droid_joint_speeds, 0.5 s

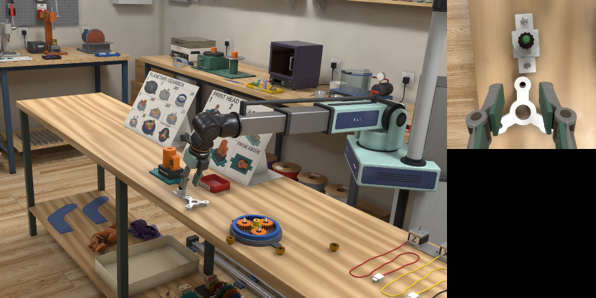R joints -37 92 164 163 -20 -91 -95, 730 416 71, 23 -26 -94, -74 -67 0, 36. Torso joints 613. Base. Camera 503 1917 707, 8 -94 -32, -99 -10 5

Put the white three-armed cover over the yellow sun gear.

[0.00, -0.03, -0.001, -0.001, 0.00, 0.03, 0.01, 0.63, 0.000, 0.000, 0.000, 0.000]
